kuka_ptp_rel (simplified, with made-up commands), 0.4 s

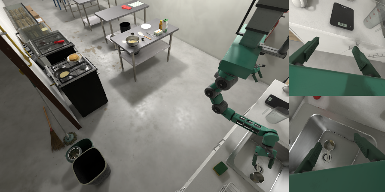R joints 14 -16 48 74 -3 -91 -105, 504 -487 1002, 30 -59 -75, -89 -46 0, 100. L joints 63 -44 36 117 89 -117 154, 300 416 1047, 74 -24 -63, -26 -96 6, 104. Torso joints 414. Base. Camera -51 -1167 2154, -38 48 -79, 80 59 -2

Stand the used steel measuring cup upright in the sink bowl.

R: PTP_REL {A1 0.47, A2 -2.52, A3 2.08, A4 3.38, A5 1.80, A6 -3.06, A7 -0.63}
